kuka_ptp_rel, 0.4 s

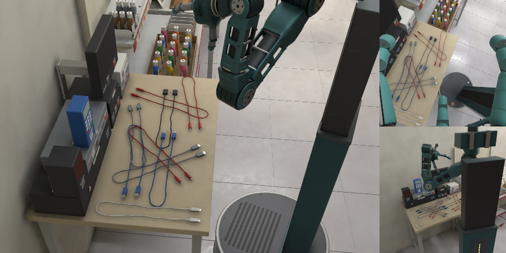R joints -71 52 137 -91 -112 123, 327 152 567, 39 -61 -69, -92 -31 -25, 148, tips 0 -84 153, 73 42 153, -73 42 153. Torso joints 812. Base. Camera -87 1214 1220, 28 -67 -69, -92 -40 1

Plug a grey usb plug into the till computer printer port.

PTP_REL {A1 -12.15, A2 -7.49, A3 1.47, A4 16.16, A5 0.17, A6 0.03}
